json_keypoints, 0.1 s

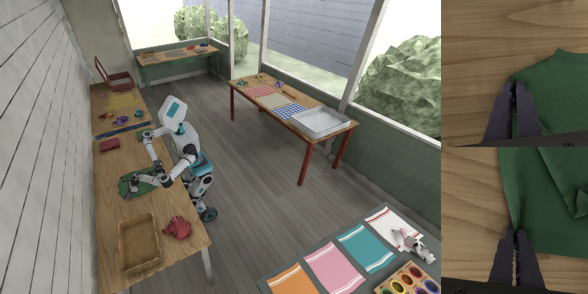R 342 125 14, 0 -6 -100, 0 -100 6, 5. L 668 134 18, 58 -10 -81, 0 -99 12, 7. Base. Camera 386 1572 1506, -32 -70 -64, -89 45 -5
{"right": {"points": [341.2, 132.3, 133.6, 341.8, 137.1, 13.0, 341.8, 111.9, 14.7]}, "left": {"points": [598.1, 146.0, 115.2, 667.5, 120.7, 19.7, 667.5, 147.6, 16.4]}, "base": [0.0, 0.0, 0.000]}

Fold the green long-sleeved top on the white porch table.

{"right": {"points": [341.5, 128.7, 129.6, 341.7, 134.4, 9.0, 341.7, 107.4, 10.7]}, "left": {"points": [599.2, 142.9, 113.5, 668.3, 119.2, 17.5, 668.3, 142.9, 14.6]}, "base": [0.0, 0.0, 0.001]}
